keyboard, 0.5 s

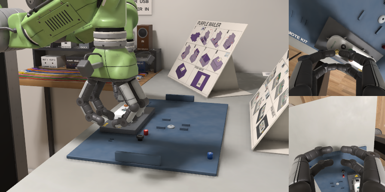R -61 221 633, 1 100 0, -90 1 44, 17, tips 19 -17 131, 18 17 130, -18 17 130, -18 -17 130. L -59 274 989, -1 100 1, 27 1 -96, 6, tips 19 11 131, 18 -11 131, -18 -6 129, -18 6 129. Base. Camera 331, 0 25 97, 100 1 0

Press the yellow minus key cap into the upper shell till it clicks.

L> f13 x6
